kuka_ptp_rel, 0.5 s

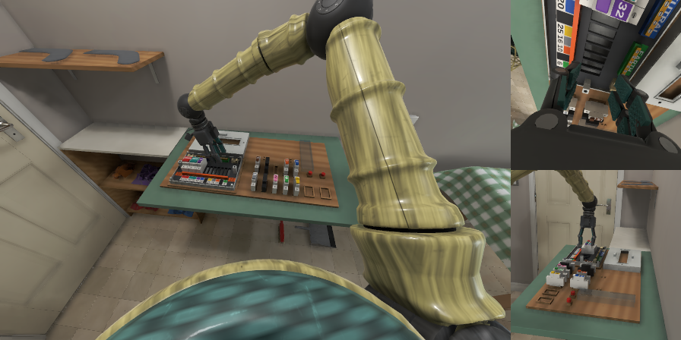R joints 123 7 48 92 -56 -73 -8, 731 28 127, -8 -26 -96, 94 -34 1, 57. Torso joints 598. Base. Head -12 46. Camera 129 -17 628, 68 -14 -72, -21 -98 0

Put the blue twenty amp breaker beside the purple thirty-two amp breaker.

PTP_REL {A1 4.20, A2 10.31, A3 -4.55, A4 10.33, A5 -4.33, A6 2.55, A7 -1.54}
GRIP(60.2)
